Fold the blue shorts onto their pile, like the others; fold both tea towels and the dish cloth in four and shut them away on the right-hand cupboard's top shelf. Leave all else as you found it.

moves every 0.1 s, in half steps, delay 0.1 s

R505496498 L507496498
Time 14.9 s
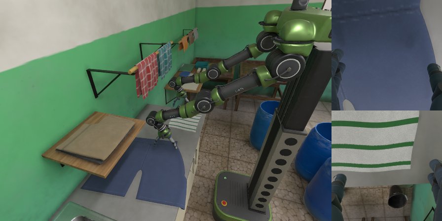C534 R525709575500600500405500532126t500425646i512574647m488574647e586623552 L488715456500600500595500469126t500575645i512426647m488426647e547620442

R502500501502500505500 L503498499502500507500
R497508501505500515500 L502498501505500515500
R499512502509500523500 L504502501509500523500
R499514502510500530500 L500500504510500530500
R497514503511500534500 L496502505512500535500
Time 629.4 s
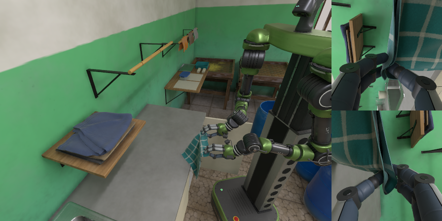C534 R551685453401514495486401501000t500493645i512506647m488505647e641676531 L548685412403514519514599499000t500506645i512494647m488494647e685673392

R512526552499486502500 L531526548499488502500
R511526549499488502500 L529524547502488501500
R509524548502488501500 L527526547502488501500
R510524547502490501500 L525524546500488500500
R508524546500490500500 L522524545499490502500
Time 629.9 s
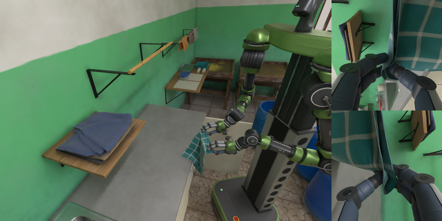C534 R553690462402513486487401500000t500493645i512506647m488505647e653669543 L554690422401513510513599500000t500506645i512494647m488494647e684672378

R507524543499490502500 L520522542500490500500
R506522541499490502500 L520522542502490501500
R507522539500490500500 L519520539500490500500
R505520536500490500500 L518520537500492500500
R506520534500492500500 L517518534500492500500
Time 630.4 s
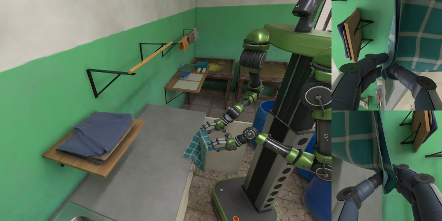C534 R555695472403512478488401499000t500493645i512506647m488505647e669662543 L560695432401512502512599501000t500506645i512494647m488494647e674673371

R505518532500492500500 L516518532500494500500
R506516530500492500500 L514516531500494500500
R505514527 L513516528500494500500
R504512523499494502500 L512512524500494500500
R503510520 L510512519500494500500
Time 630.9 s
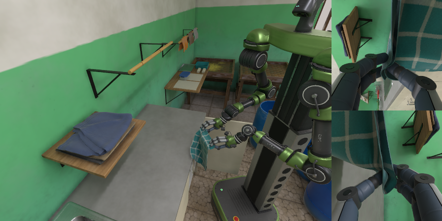C534 R556699479405513472488401498000t500493645i512506647m488505647e683658532 L563699439401512496512599502000t500506645i512494647m488494647e666675371

L506506513
hold
hold
hold
hold
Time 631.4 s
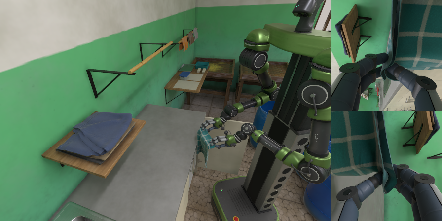C534 R556701482405512470488401498000t500493645i512506647m488505647e687658524 L564700442401512494512599502000t500506645i512494647m488494647e663676372

hold
R500500500 L499502497
hold
L499502497
hold
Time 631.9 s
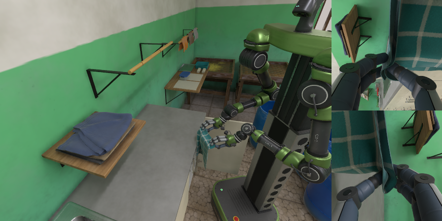C534 R556701482405512470488401498000t500493645i512506647m488505647e687658524 L564701442401512494512599502000t500506645i512494647m488494647e664676372

R500500500
hold
hold
hold
hold
hold
